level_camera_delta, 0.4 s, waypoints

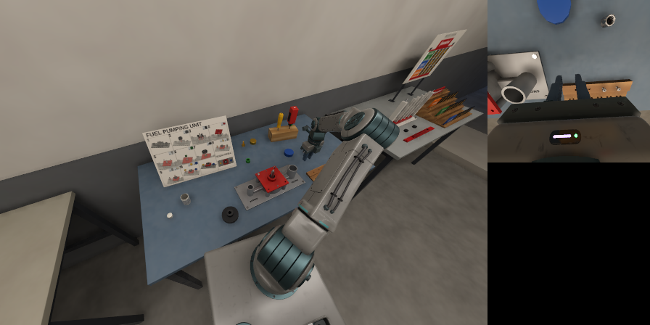R 362 679 635, 0 100 -1, 89 1 45, 25. Base. Camera 758, 0 75 66, 100 0 0

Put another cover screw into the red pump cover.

R610524484500500500500
